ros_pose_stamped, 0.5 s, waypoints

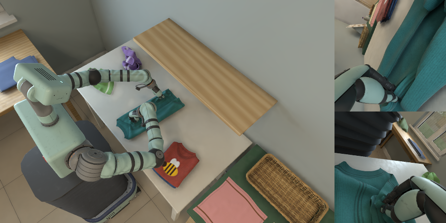R 394 -3 30, 0 0 -100, -47 88 0, 0, tips 15 35 103, 18 47 105, 4 43 104. L 628 32 24, 32 0 -95, -7 100 -2, 0, tips 11 -38 105, 19 -43 106, 3 -43 107. Base. Camera 101 -643 1276, 34 39 -86, 76 -65 0
right_pose: {position: {x: 0.3943, y: -0.0031, z: 0.0302}, orientation: {x: 0.243, y: -0.970, z: 0.001, w: 0.001}}
right_gripper: {position: 0.0000}
right_thumb: {thumb_x: 0.0154, thumb_y: 0.0353, thumb_z: 0.1031}
right_index: {index_x: 0.0178, index_y: 0.0473, index_z: 0.1052}
right_middle: {middle_x: 0.0044, middle_y: 0.0432, middle_z: 0.1036}
left_pose: {position: {x: 0.6284, y: 0.0320, z: 0.0237}, orientation: {x: -0.037, y: 0.986, z: -0.005, w: 0.163}}
left_gripper: {position: 0.0000}
left_thumb: {thumb_x: 0.0109, thumb_y: -0.0378, thumb_z: 0.1048}
left_index: {index_x: 0.0191, index_y: -0.0429, index_z: 0.1057}
left_middle: {middle_x: 0.0027, middle_y: -0.0426, middle_z: 0.1070}
base: {forward: 0.0000, left: 0.0000, turn_left: 0.000}

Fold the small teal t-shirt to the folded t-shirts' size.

right_pose: {position: {x: 0.3943, y: -0.0031, z: 0.0282}, orientation: {x: 0.243, y: -0.970, z: 0.001, w: 0.001}}
right_gripper: {position: 0.0257}
right_thumb: {thumb_x: 0.0128, thumb_y: 0.0208, thumb_z: 0.1049}
right_index: {index_x: 0.0177, index_y: 0.0582, index_z: 0.1060}
right_middle: {middle_x: 0.0030, middle_y: 0.0585, middle_z: 0.1052}
left_pose: {position: {x: 0.6282, y: 0.0323, z: 0.0238}, orientation: {x: -0.037, y: 0.986, z: -0.006, w: 0.163}}
left_gripper: {position: 0.0273}
left_thumb: {thumb_x: 0.0128, thumb_y: -0.0199, thumb_z: 0.1045}
left_index: {index_x: 0.0178, index_y: -0.0588, index_z: 0.1053}
left_middle: {middle_x: 0.0035, middle_y: -0.0590, middle_z: 0.1054}
